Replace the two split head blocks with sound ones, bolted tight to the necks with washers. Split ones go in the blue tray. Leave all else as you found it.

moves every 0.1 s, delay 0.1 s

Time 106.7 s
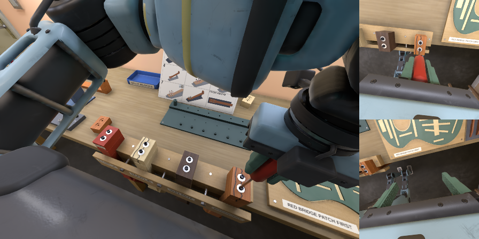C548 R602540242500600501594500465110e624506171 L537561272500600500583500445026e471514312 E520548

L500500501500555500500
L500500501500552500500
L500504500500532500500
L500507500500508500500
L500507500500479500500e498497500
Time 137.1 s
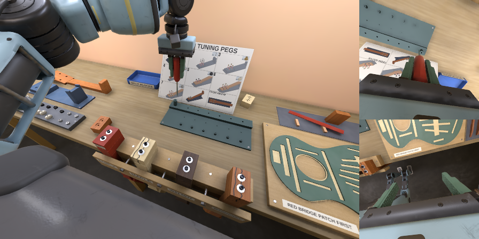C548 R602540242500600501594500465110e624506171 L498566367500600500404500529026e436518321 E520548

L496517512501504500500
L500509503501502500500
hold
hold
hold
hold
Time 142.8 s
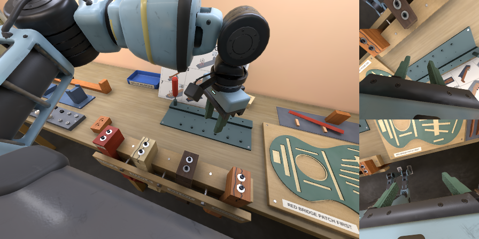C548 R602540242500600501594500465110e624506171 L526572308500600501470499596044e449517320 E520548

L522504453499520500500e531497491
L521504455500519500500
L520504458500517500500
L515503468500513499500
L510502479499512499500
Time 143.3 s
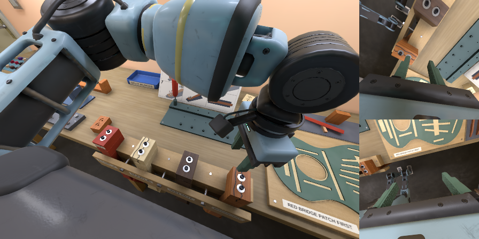C548 R602540242500600501594500465110e624505171 L537574283500600500506500600044e467516315 E520548

L504502491499526500500
L501502498500543500500e504508501
L500502500500551500500
L500502500499552500500
L500502500499552500500e501512503
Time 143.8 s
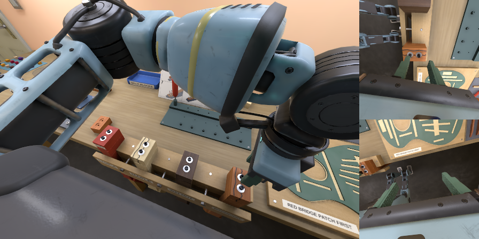C548 R602540242500600501594500465110e625506171 L540575278500600500561500579044e471520314 E520548

L500501501500553500500
L500502500500553500500
L500502500500553500500e502508501
L500502500500553500500
L500502500500552500500
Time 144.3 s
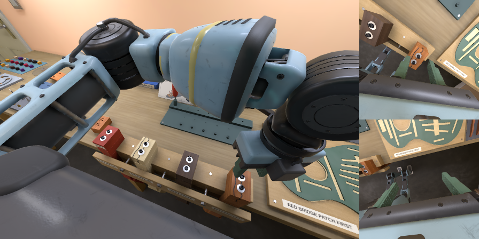C548 R602540242500600501594500465110e624506171 L540576278500600500600500492044e472527315 E520548

L500502500500552500500
L500501500500553500500e501508501
L500501500500553500500
L500502500500553501500e502506500
L500502500500553501500
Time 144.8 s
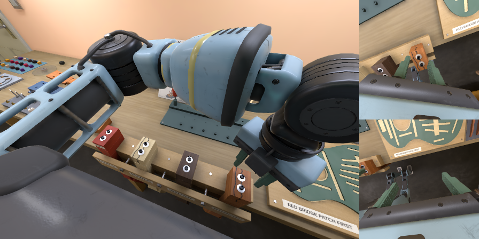C548 R602540242500600501594500465110e624506171 L540577278501600500549500413044e473532316 E520548

L500502501499549500500
L500501500499531500500
hold
L500500500
hold
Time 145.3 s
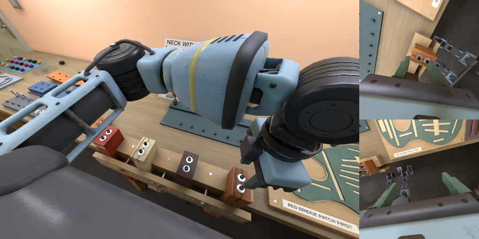C548 R602540242500600501594500465110e624506171 L540578278500600500484500401044e474535316 E520548

L500500500500500500500
hold
L500500500500500500471
hold
hold
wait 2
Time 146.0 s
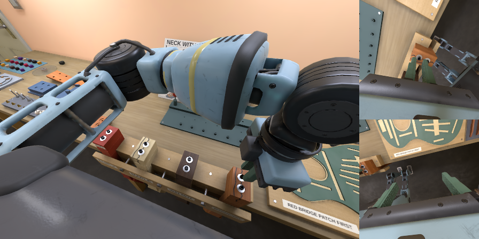C548 R602540242500600501594500465110e624506171 L540578278500600500484500401015e473535316 E520548

hold
L500500500500501500500
L500501500500502500500
L500504500500505500500e500500500
L499506500500509500500e498500501
L499507500500511500500
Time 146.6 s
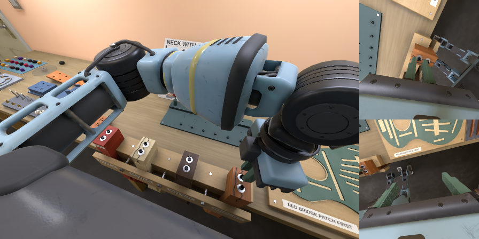C548 R602540242500600501594500465110e624506171 L540579278500600500478500402015e473535316 E520548

L499508500500511500500
L500508500500508500500
L500508500
L500507499500501500500
L500504500
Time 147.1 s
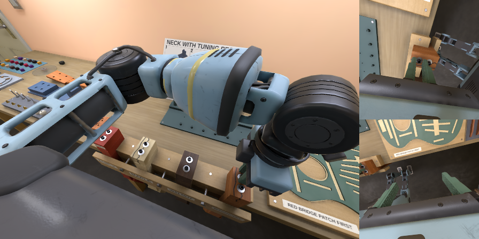C548 R602540242500600501594500465110e624506171 L540583278500600500465500406015e473537316 E520548

L500501500
hold
hold
L500500500500500500485
hold
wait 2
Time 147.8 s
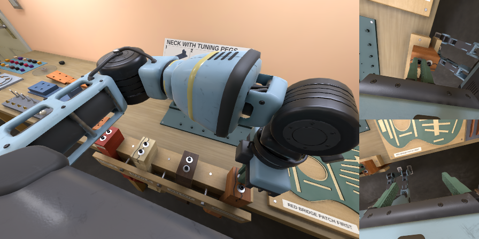C548 R602540242500600501594500465110e624506171 L540584278500600500465500406009e473538316 E520548

hold
hold
L500500500500477500500
L500500500500454500500
L500500500501446500500e499494500
L500500500501445500500
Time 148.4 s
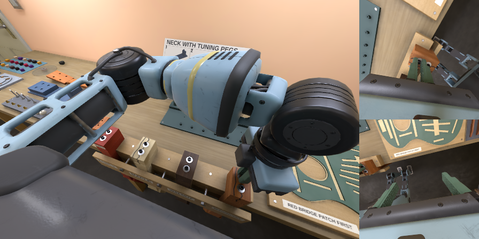C548 R602540242500600501594500465110e624506171 L540584278500600500497500400009e473538316 E520548

L500500500501445499500
L500500500500445499500e499495500
L500500499500445500500
L500500499500445500500
L500500499501445500500e500493499
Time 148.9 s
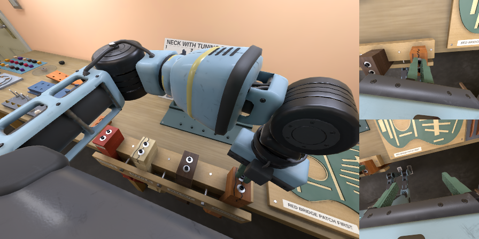C548 R602540242500600501594500465110e624505171 L540583278500600500584500446009e472534316 E520548

L500500499500446500500
L500500499500445500500e499491499
L500500499500444500500
L500500499500445500500
L501500499500445500500
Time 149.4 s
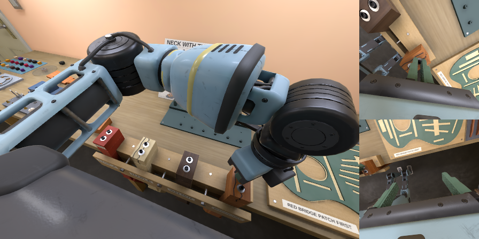C548 R602540242500600501594500465110e625506171 L540584278500600500589500545009e472531316 E520548

L501500499501445500500e499491499
L501500499501445499500
L501500499501445499500
L501500499500445499500e499490499
L501500499500445499500
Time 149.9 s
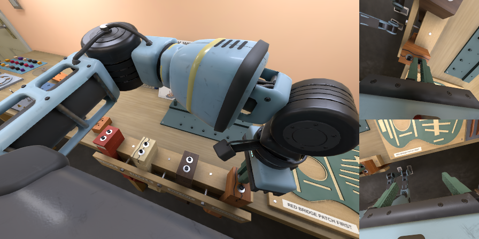C548 R602540242500600501594500465110e625506171 L539584278500600501508499600009e472527315 E520548

L501500500500445500500
L501500500500445500500e501491497
L500500500500444500500
L500500500501444499500e498487497
L500500500501445499500
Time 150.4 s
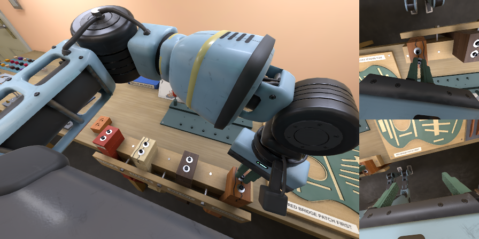C548 R602540242500600501594500465110e624506171 L540584278500600500418500558009e472522314 E520548

L500500500500445500500
L500499500500445500500e500486495
L500499500500445500500
L500500500501448500500
L500499500500468500500
